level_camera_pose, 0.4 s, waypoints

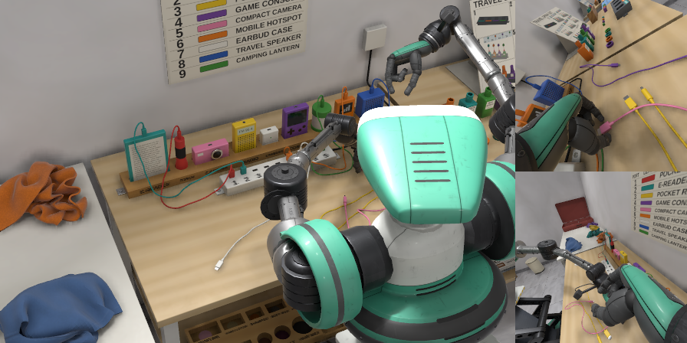R 360 1044 1454, -14 67 -73, -98 0 19, 11, tips 15 28 124, 15 65 125, 7 43 74, -10 40 66, -22 39 60. L 299 1309 1467, 0 100 1, -72 1 -70, 14, tips 15 -26 124, 15 -67 126, 6 -43 74, -10 -40 66, -21 -39 60. Base. Camera 1324, 0 67 74, 100 -1 0
R590761614486567427402500519011t500500500i500500500m500500500r500500500l500500500 L575827617500600501428501430014t500500500i500500500m500500500r500500500l500500500 B500500500

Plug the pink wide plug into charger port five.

R590761614486567427402500519012r500500499 L575828617500600500428500430005t500494500i500506500
